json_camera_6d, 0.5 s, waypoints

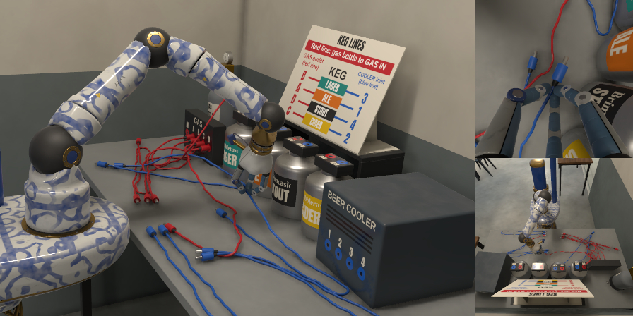R 28 83 1660, -21 73 66, 93 -7 37, 4, tips 0 -14 147, 5 5 147, -7 6 146. Base. Camera 1478, 6 -94 -33
{"arm": {"position": [0.028, 0.083, 1.660], "rotation": [-0.317, -0.685, 0.656, 0.926, -0.074, 0.371], "gripper": 0.004, "thumb": [0.000, -0.014, 0.147], "index": [0.005, 0.005, 0.147], "middle": [-0.007, 0.006, 0.146]}, "base": [0.000, 0.000, 0.000]}

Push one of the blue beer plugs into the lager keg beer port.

{"arm": {"position": [-0.041, 0.016, 1.647], "rotation": [-0.519, -0.651, 0.554, 0.832, -0.234, 0.503], "gripper": 0.000, "thumb": [0.000, -0.006, 0.144], "index": [-0.003, -0.001, 0.142], "middle": [-0.002, 0.002, 0.143]}, "base": [0.000, 0.000, 0.000]}
